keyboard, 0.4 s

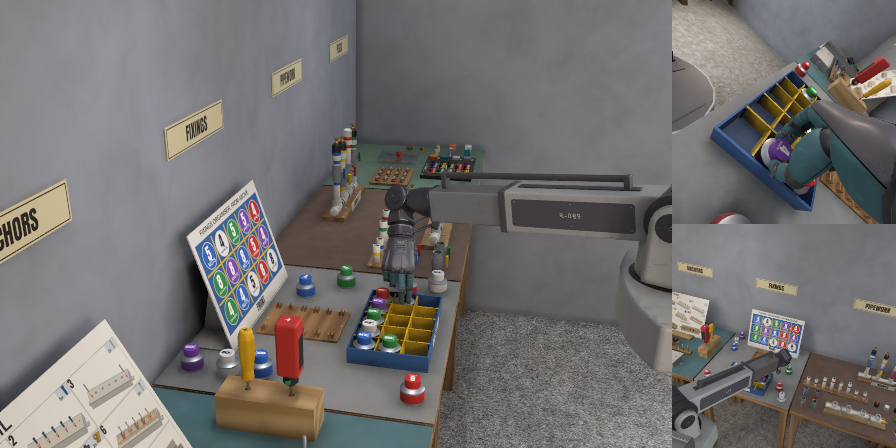R 162 788 1543, 1 100 0, -12 0 -99, 28, tips 14 25 122, 24 68 123, 7 68 123, -8 29 65, -18 31 56. Base. Camera 1639, 0 36 93, 100 1 0

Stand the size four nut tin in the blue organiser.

> a2 r18 w1 z5 thumb 0 -3 0 index 0 4 0 middle 0 4 0 ring 1 0 2 little 0 0 1
